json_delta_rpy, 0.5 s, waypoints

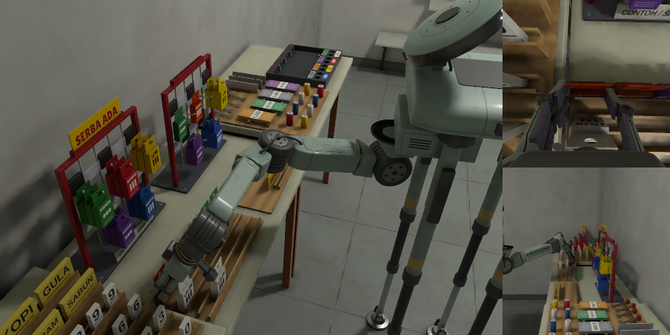R 744 485 838, 50 -5 -87, -10 -99 0, 55. Base. Camera 368 1159 1729, 18 -79 -59, -97 -23 0

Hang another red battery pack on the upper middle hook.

{"arm": {"position": {"x": 2.4, "y": -1.5, "z": 20.0}, "rotation": {"roll": 0.1, "pitch": -0.3, "yaw": -0.6}, "grip": 0.41}}
